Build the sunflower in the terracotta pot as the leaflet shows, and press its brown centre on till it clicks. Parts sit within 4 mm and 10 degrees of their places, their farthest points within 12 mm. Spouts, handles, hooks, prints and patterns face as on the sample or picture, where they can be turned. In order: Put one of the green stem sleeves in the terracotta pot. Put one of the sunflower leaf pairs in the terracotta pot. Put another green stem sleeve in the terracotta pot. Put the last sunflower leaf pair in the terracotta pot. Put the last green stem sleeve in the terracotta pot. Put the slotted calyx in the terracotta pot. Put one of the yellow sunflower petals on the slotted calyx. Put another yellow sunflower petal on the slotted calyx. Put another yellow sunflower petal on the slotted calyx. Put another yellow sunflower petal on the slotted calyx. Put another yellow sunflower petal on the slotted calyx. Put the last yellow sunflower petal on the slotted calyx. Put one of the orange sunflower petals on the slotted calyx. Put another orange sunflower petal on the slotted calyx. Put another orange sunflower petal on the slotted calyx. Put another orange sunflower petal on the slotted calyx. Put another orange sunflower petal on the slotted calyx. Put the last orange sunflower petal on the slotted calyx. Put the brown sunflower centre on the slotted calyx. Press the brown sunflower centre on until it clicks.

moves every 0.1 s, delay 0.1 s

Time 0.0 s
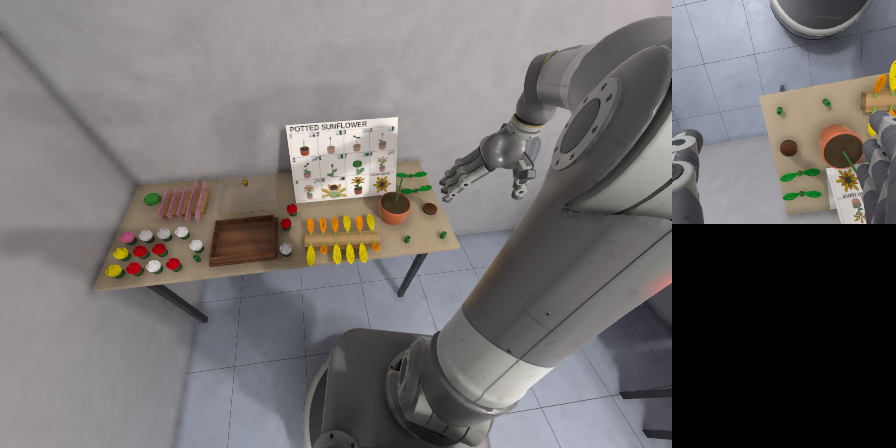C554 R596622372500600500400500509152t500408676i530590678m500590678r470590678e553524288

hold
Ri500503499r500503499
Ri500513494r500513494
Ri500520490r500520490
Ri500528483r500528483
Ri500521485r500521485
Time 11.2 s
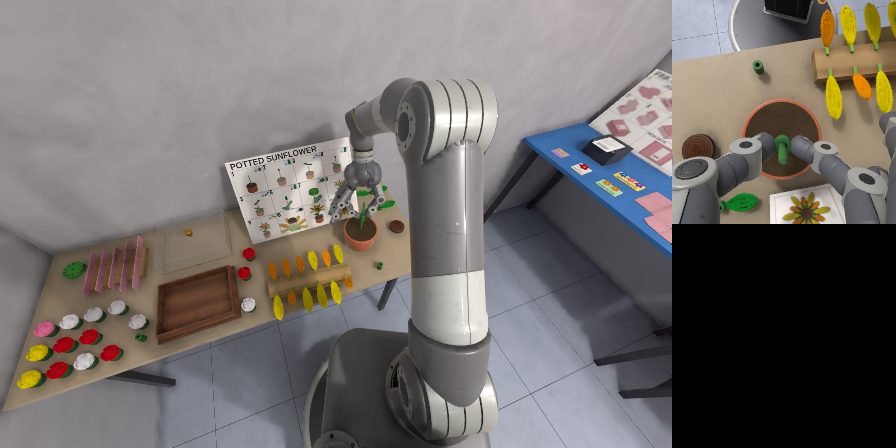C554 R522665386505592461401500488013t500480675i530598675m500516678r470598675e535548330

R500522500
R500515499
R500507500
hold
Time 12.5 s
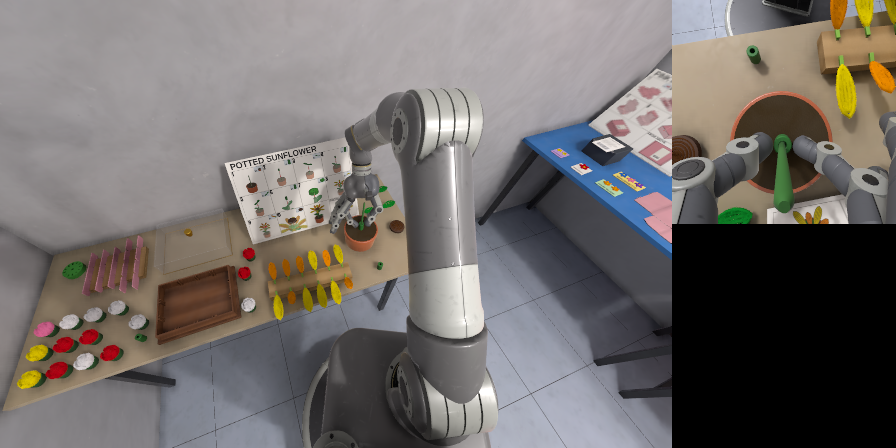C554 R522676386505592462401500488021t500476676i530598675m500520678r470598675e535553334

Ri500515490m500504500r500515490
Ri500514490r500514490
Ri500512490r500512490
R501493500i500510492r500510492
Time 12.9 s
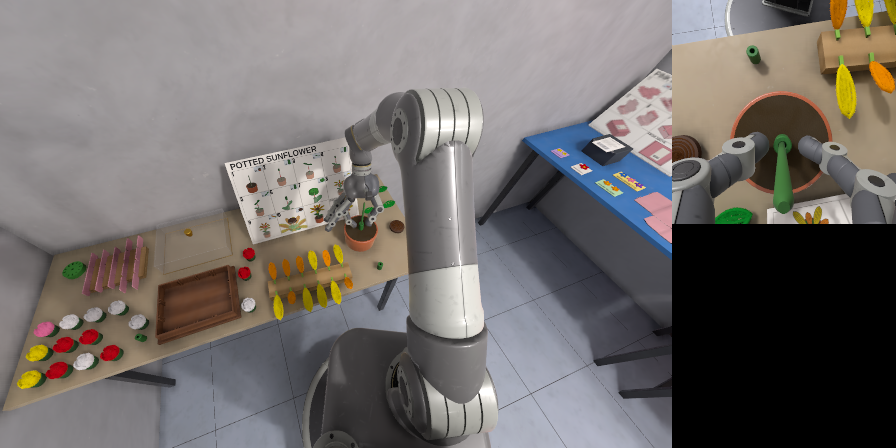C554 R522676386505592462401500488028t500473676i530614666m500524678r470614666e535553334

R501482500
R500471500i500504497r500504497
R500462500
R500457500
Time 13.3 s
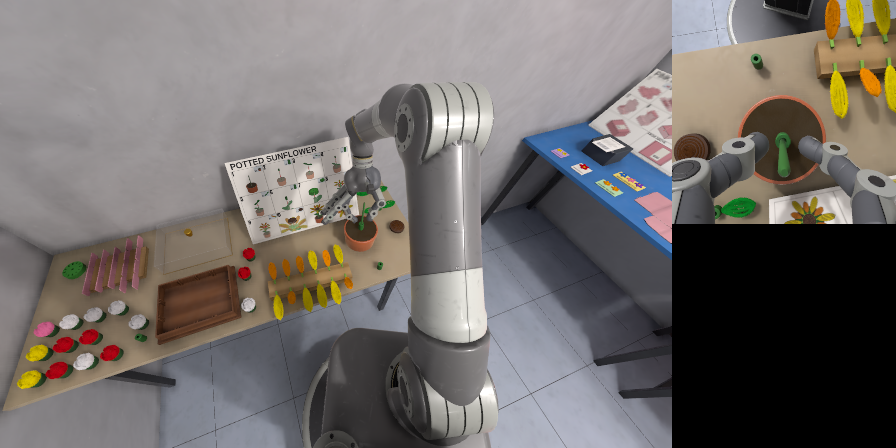C554 R522666386505592462401500488029t500473676i530625657m500525678r470625657e535550332

R500456500
R500457500499501500500
R500457501
R502467505501505500500
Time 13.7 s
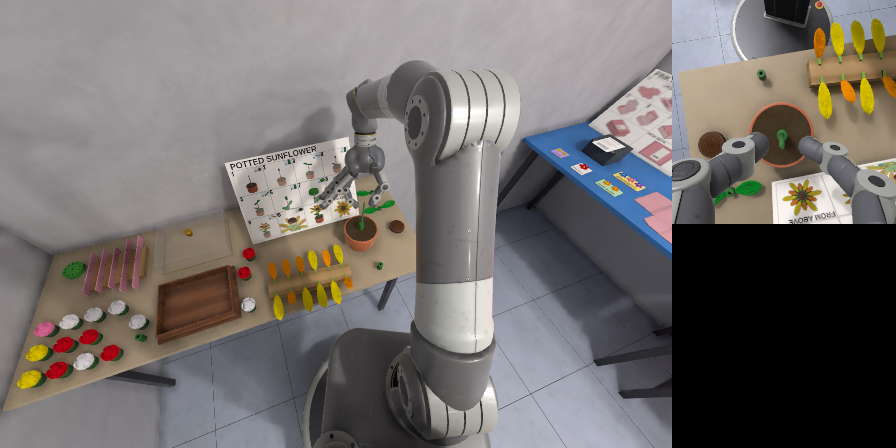C554 R522647386504592462401500489029t500473676i530625657m500525678r470625657e536543324

R504486511502512500500
R506502515503517501500
R507510517504518501500
R510512516505518501500
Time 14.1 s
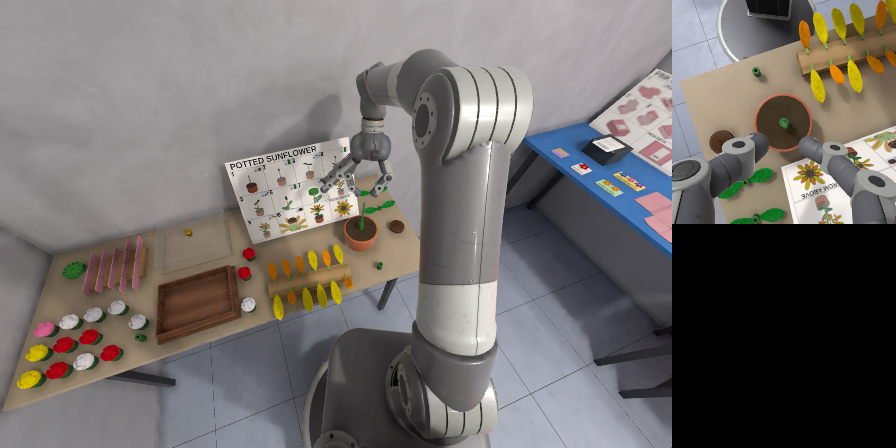C554 R523642390498594465400499504029t500473676i530625657m500525678r470625657e538541323

R512513516505518500500e503503504
R516513516504518500500e503503504
R521511517505517500500
R530508517505517499500
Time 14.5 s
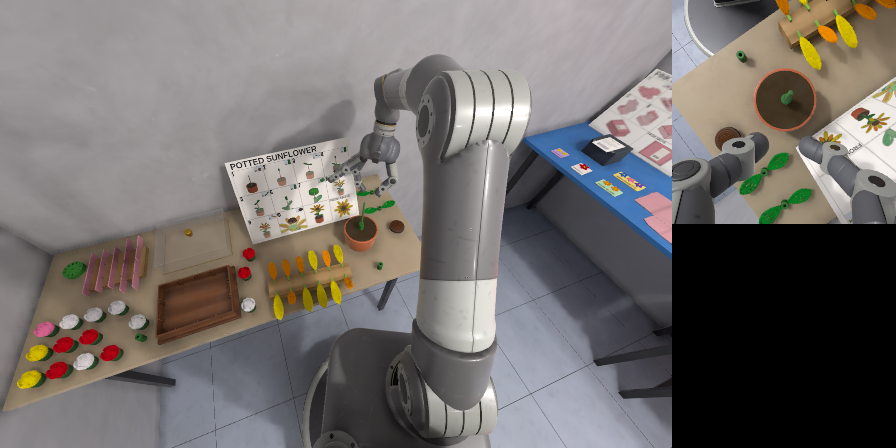C554 R529648398488596474406498535029t500473676i530625657m500525678r470625657e540543325

R539507517505518499500
R540510518505518499500
R535515518505517498500
R524521517505517498500
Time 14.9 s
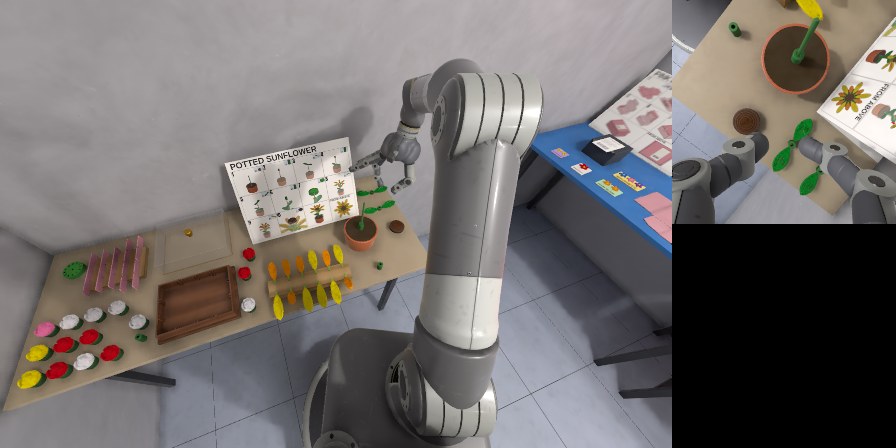C554 R545652407484597484419496559029t500473676i530625657m500525678r470625657e545545327

R511527517504518498500
R501533517504518497500
R494536518504517497500
R490538516504517497500
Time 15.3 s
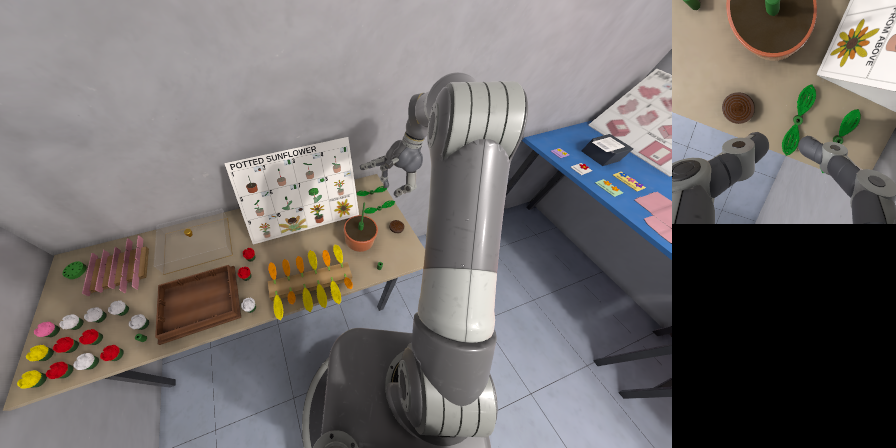C554 R549665415485599494438495578029t500473676i530625657m500525678r470625657e546550332

R489540515504517496500
R489537512504514497500
R491529507503509498500
R495518503502505499500
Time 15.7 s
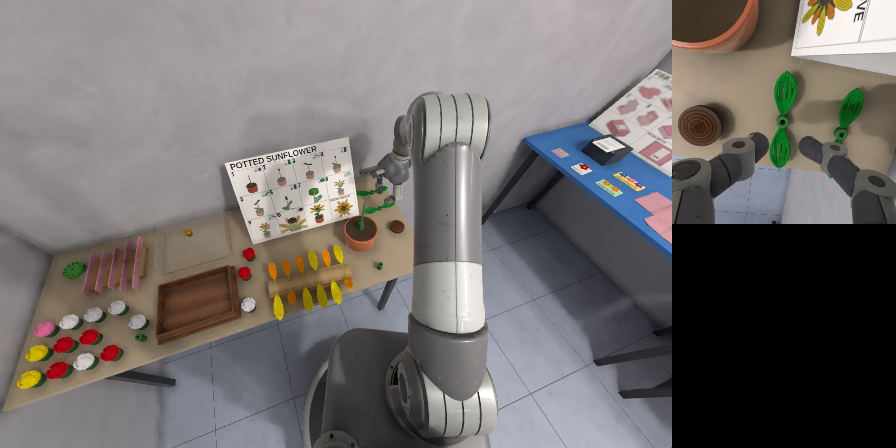C554 R546681421488599501457494590029t500473676i530625657m500525678r470625657e542557338

R497508501501502499500
hold
hold
hold
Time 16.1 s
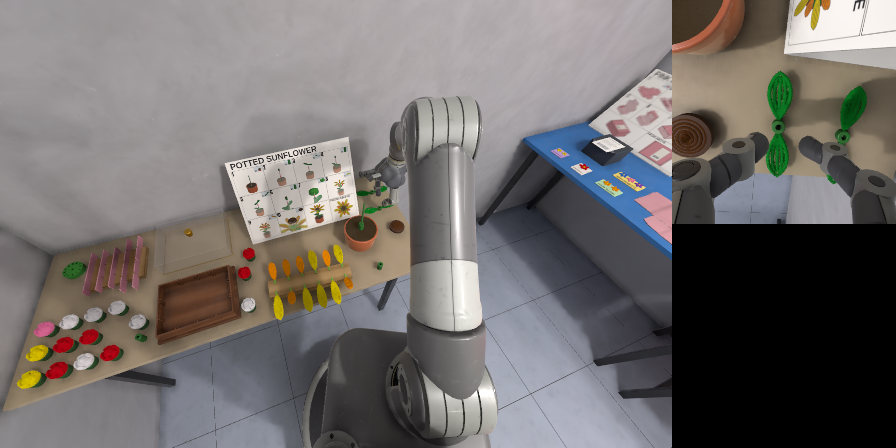C554 R545684422490599503460493591029t500473676i530625657m500525678r470625657e540559340

R500507499
R500515499500499500500
R500521499e499510507
R499522499500499501500e499511507
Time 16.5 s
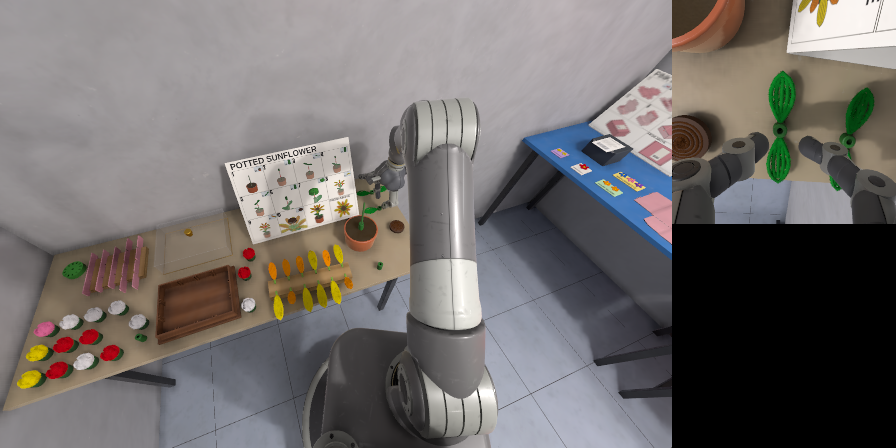C554 R545688421490599503459493591029t500473676i530625657m500525678r470625657e540560341

R499518499
R501513499
R501507499
R500502500
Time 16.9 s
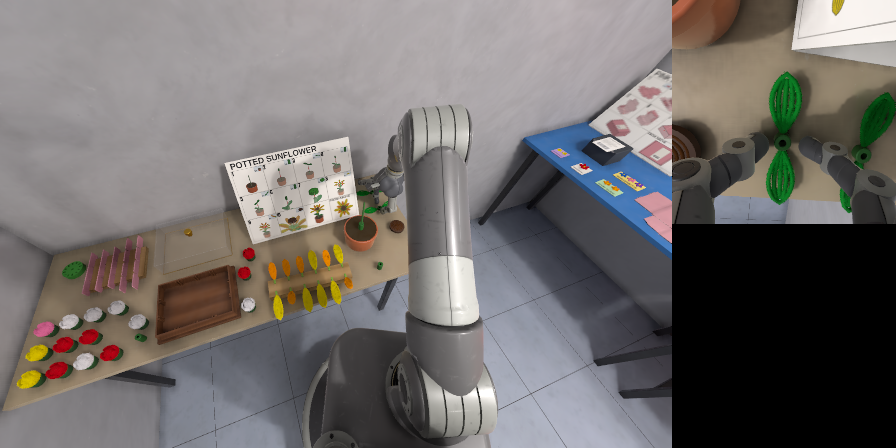C554 R545696421489599503459493591028t500473675i530625657m500525678r470625657e540564344

hold
hold
Rt500503500m500496500
Rt500504500m500495500
Rm500495500
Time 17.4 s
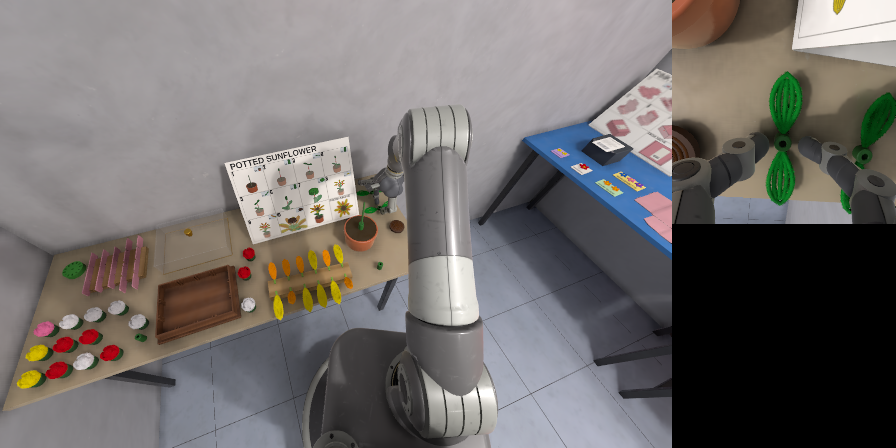C554 R545696421489599503459493591028t500473675i530625657m500524678r470625657e540564344

Rt500504500m500495500
Rt500504500m500496500
Rt500504500
Rt500500501
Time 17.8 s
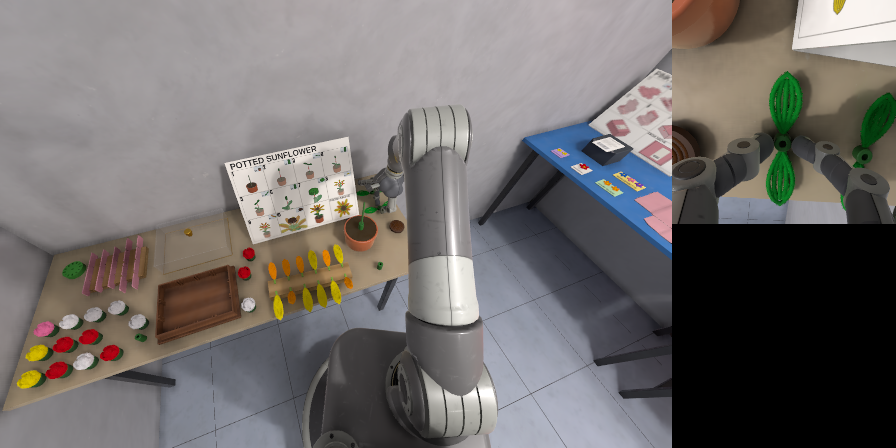C554 R545696421489599503459493591016t500478675i530625657m500518678r470625657e540564344

Rt500503499i500498501m500494498r500498501
Rt500505498i500494505m500489496r500494505
Rt500507498i500493506m500488496r500493506
R500499500i500492506m500491497r500492506
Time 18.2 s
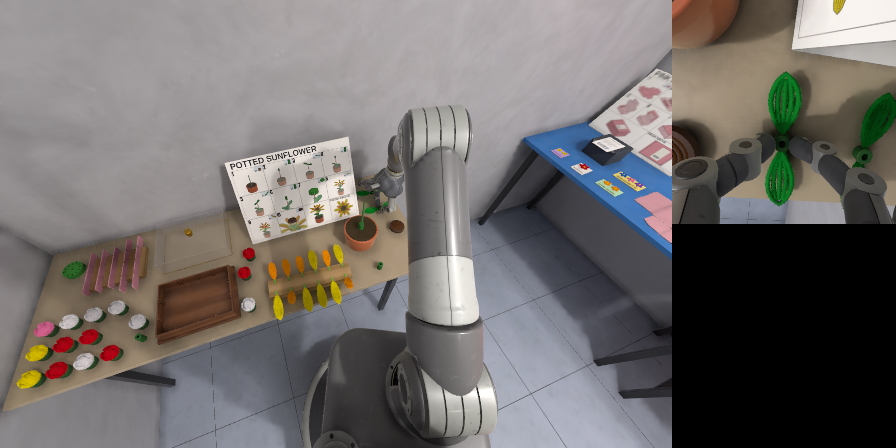C554 R545696421489599503459493591012t500480675i530621660m500515677r470621660e540564344

R500491500t500504499i500492506m500495499r500492506
R500480499i500492506m500495498r500492506
R499466498i500492505r500492505
R499458495t500504499m500493498
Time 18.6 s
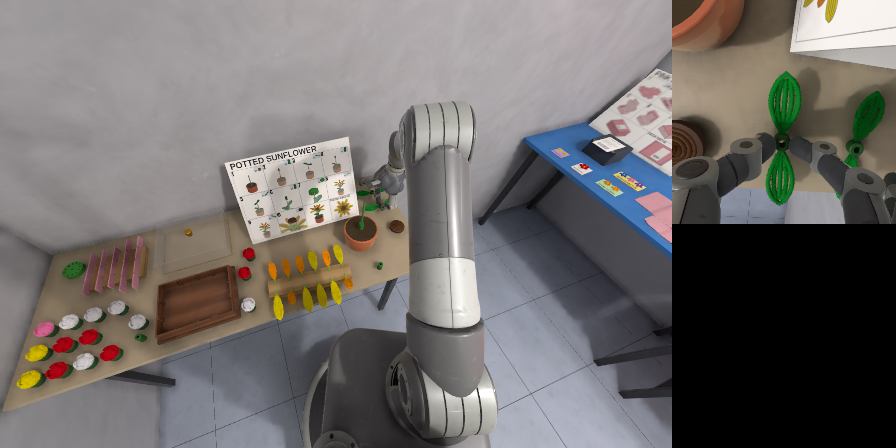C554 R545691421489599503459493591012t500480675i530613666m500515678r470613666e540562342

R498452491i500495503r500495503
R497451487500501500500i500495503r500495503
R495451483m500495498
R494453478499502500500t500503499i500499500m500496498r500499500
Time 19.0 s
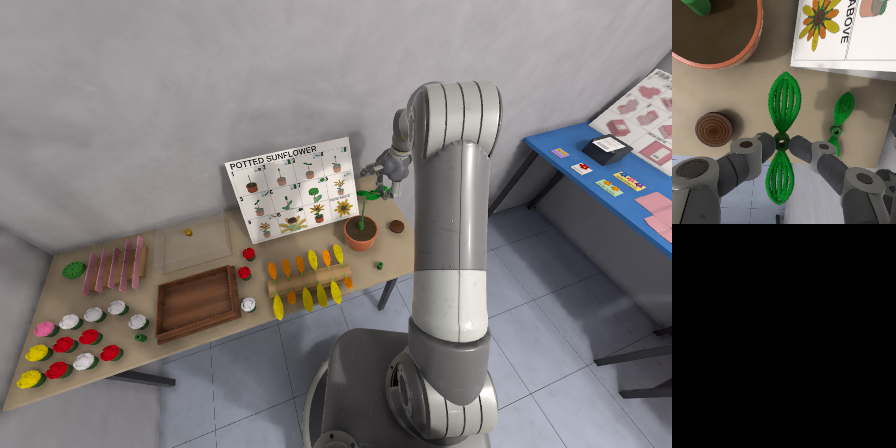C554 R543669416489599504459492591012t500480676i530604671m500515678r470604671e539550332

R491455474t500502500i500504498m500497499r500504498
R488458472499502500500i500507496m500498499r500507496
R484461470499502499500t500501499i500509495r500509495
R479465469499503500500t500501499i500508495m500499499r500508495
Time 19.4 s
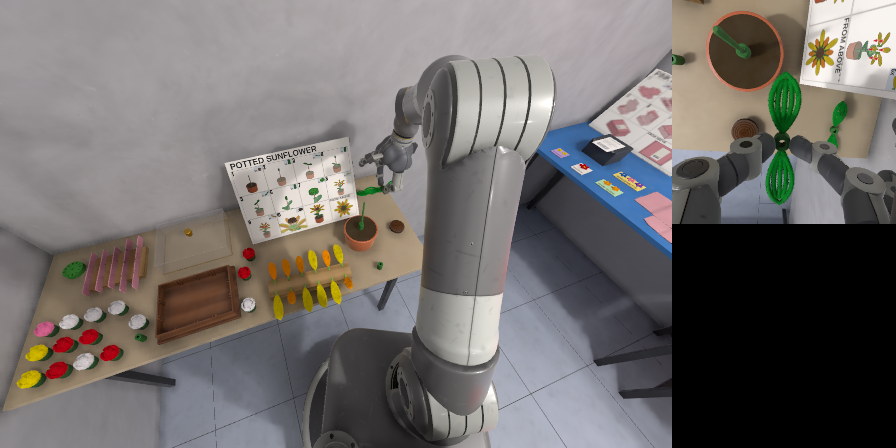C554 R539649405489599504462492592013t500479676i530608669m500515678r470608669e538537316

R471475471499503500500i500507495r500507495
R466485474499502500500t500502499m500498499
R471494480499502500500t500505499m500493498
R482499485i500497502m500492498r500497502
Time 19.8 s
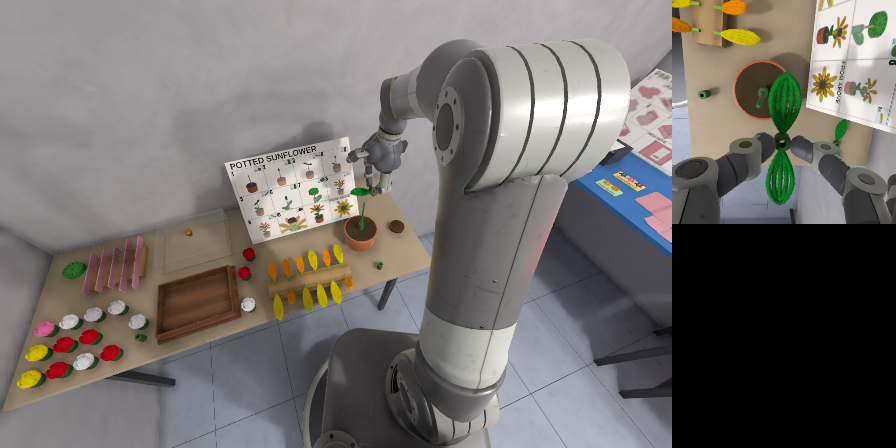C554 R526640393489599505466492594013t500479676i530616664m500516678r470616664e536529301

R492501492i500495503r500495503
Ri500494504r500494504
R500500500499500500500t500505498i500493504r500493504
Rt500504499i500493504m500495498r500493504
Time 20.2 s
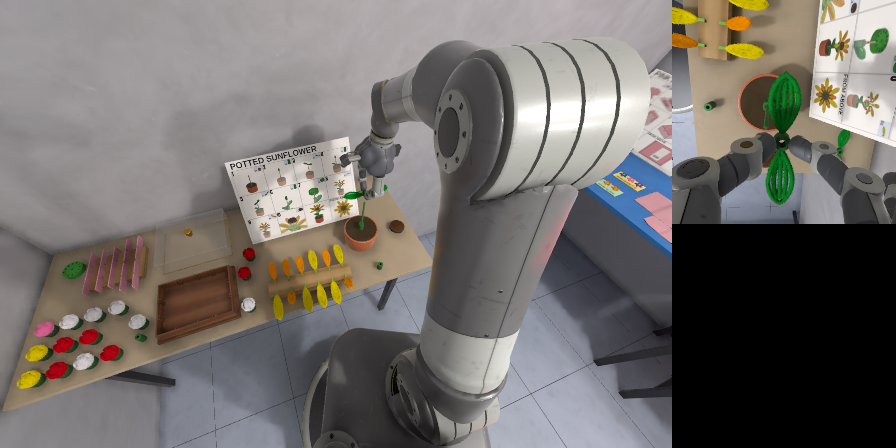C554 R523640390490599504466492594011t500480676i530611667m500515678r470611667e535527298

Rt500503499i500497502m500496498r500497502
R500500499t500502499i500502499m500497499r500502499
R499503492500499500500i500506497m500497499r500506497
R499506486500498500500i500507495m500497499r500507495
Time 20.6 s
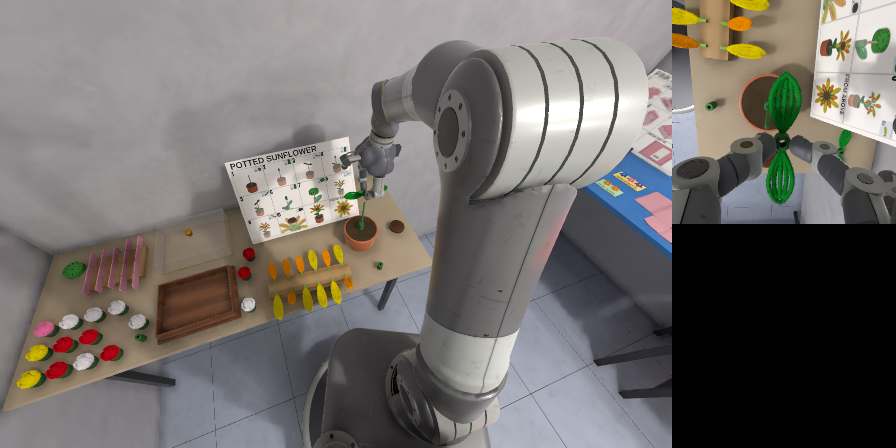C554 R523640389490599504466493594012t500480676i530608670m500515678r470607670e535528298

R499508488t500501500i500507495m500498499r500507495
R500510494i500506496r500506496
R500513499i500505497r500505497
R500517499i500503498r500503498
